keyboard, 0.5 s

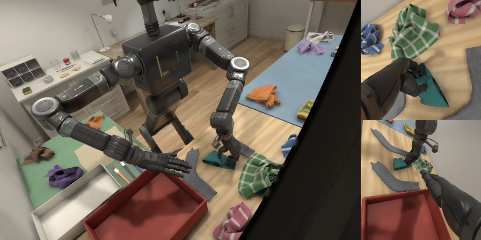R -178 660 481, 5 100 0, 100 -5 6, 28, tips 56 104 74, 26 141 100, 4 153 102, -17 145 97, -40 123 85. L 71 778 611, -40 90 18, -82 -44 36, 25, tips 15 -27 124, 21 -67 125, 4 -67 125, -13 -68 122, -27 -69 109. Base. Camera 1619, -11 64 76, 99 17 0

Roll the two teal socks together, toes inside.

L> d1 k1 l3
